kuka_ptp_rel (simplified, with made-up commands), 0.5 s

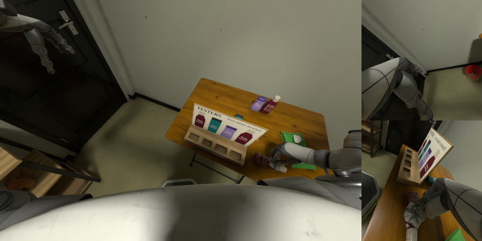R joints 14 116 -75 125 -142 -12 -147, 247 -460 64, -1 2 -100, 82 58 0, 0, tips 17 41 135, 25 54 136, 6 52 136, -11 51 132. L joints 40 73 -6 127 71 -99 48, 565 384 400, 0 0 -100, -100 0 0, 104, tips 9 10 133, 25 -112 135, 6 -113 135, -11 -113 131. Torso joints 692. Base. Camera 123 -6 637, 55 -4 -84, -7 -100 0

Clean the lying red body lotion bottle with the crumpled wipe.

R: PTP_REL {A1 -18.36, A2 12.63, A3 25.84, A4 2.14, A5 -1.13, A6 -4.93, A7 14.99}
L: PTP_REL {A1 0.00, A2 -0.05, A3 -0.09, A4 0.04, A5 -0.09, A6 0.01, A7 0.04}
